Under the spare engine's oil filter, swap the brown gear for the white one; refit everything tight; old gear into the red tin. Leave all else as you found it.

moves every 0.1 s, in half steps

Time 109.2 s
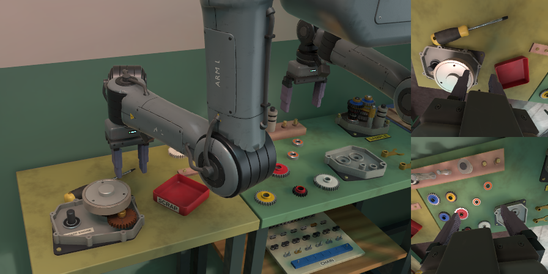C529 R569632532500600500591500541094e609586452 L460644460500600501591500541047e512585389

L444488434
L453492445
L464498458
L480502476
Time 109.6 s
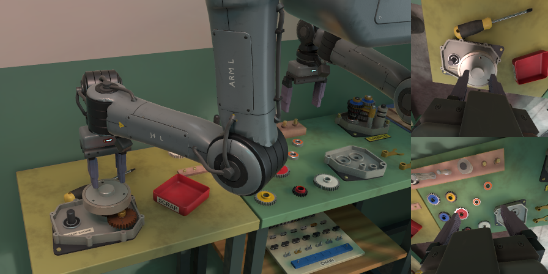C529 R569632532500600500591500541094e610586452 L451643449500600500591500541047e516585391

hold
L499500502
hold
hold
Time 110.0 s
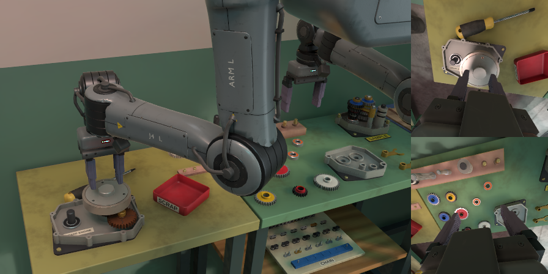C529 R569632532500600500591500541094e610586452 L450643449500600500591500541047e516585390

hold
hold
L500514500
L500526500
L500526500
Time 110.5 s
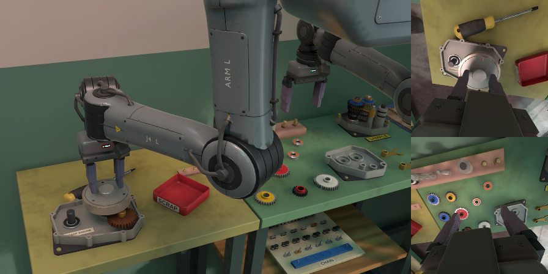C529 R569632532500600500591500541094e610586452 L450646449500600500591500541047e514585389

L500520500
L500512500
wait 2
L500500500500500500460
L500500500500500500460
L500500500500500500460
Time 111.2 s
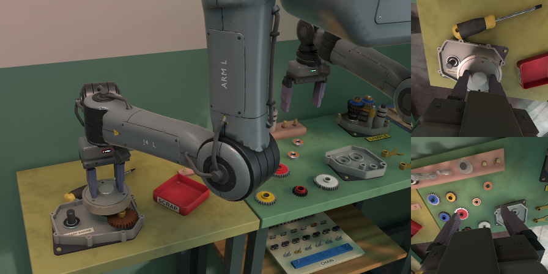C529 R569632532500600500591500541094e610586452 L450649449500600500591500541047e513585387

hold
hold
L500500500500500500462
hold
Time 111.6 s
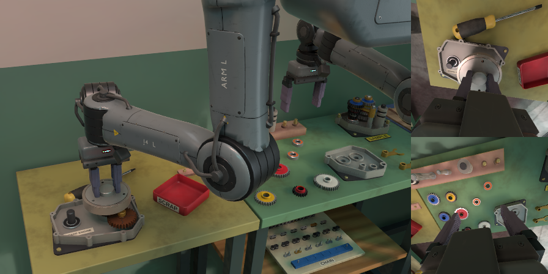C529 R569632532500600500591500541094e610586452 L450648449500600500591500541034e513585387

hold
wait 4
L500492500
L502482501
L507466515
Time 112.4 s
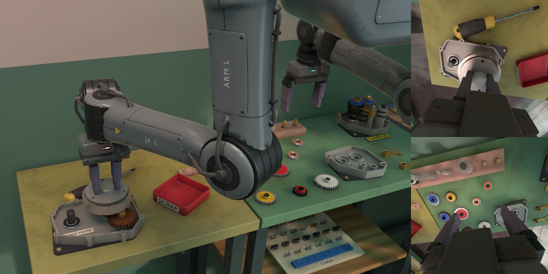C529 R569632532500600500591500541094e610586452 L450646449500600500591500541034e514585388

L516456533
L526468560
L535488579
L541504585
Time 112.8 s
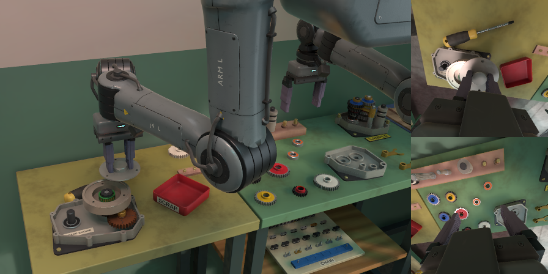C529 R569632532500600500591500541094e610586452 L457640463500600500591500541034e512585393

L541512588
L540520586
L538524585
L539530581
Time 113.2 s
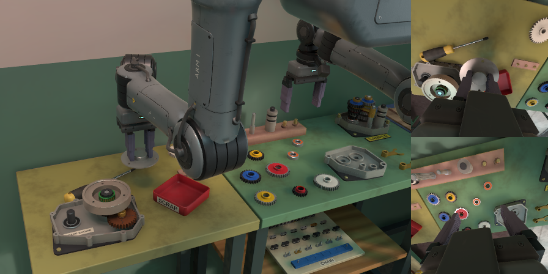C529 R569632532500600500591500541094e610586452 L466645482500600500591500541034e502586399

L538538578
L531552568
L524562553
L514566529
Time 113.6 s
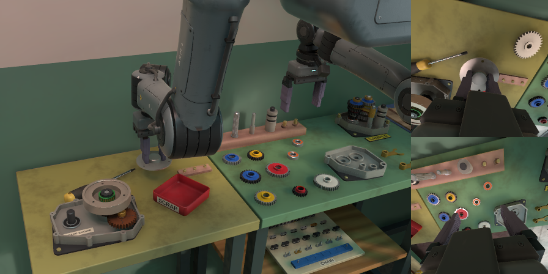C529 R569632532500600500591500541094e610586452 L472657495500600500591501541034e494584409

L505560511
L500542500
L500524500
L502514501
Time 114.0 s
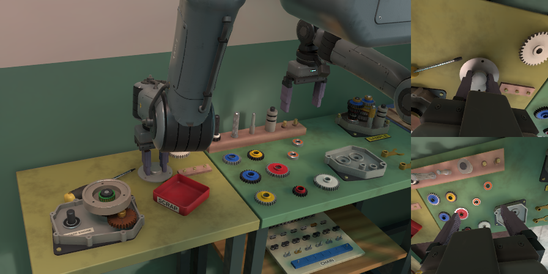C529 R569632532500600500591500541094e610586452 L472666496500600500591500541034e491583412

L500510500500500500513
hold
L500500500
hold
